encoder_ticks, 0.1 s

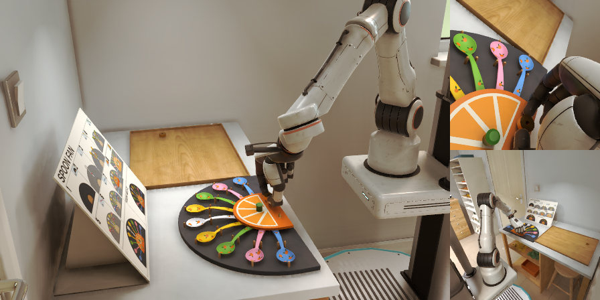R joints -40 22 103 -60 95 107, 504 213 29, 0 0 -100, 13 -99 0, 10, tips 24 43 155, 25 87 156, 9 62 94, -13 58 85, -30 57 77. Torso joints 387. Base. Camera 732 1252 627, -10 -91 -39, -99 12 -2
1591,2296,3215,1371,3126,3263,10,24,43,155,25,87,156,9,62,94,-13,58,85,-30,57,77,387,0,0,2048

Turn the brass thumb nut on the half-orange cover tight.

1578,2206,3342,1337,2925,3175,13,24,41,154,25,89,156,9,62,95,-14,58,86,-30,57,77,387,0,0,2048
